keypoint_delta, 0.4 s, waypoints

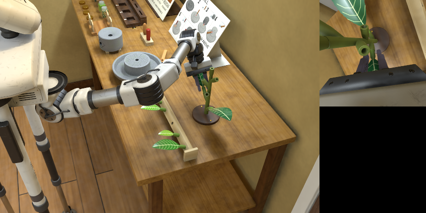R 193 957 1167, 28 92 -29, -96 25 -14, 24. Base. Camera 1088, 0 68 74, 100 -1 0

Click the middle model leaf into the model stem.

R478462504504499501505496490 B500500500
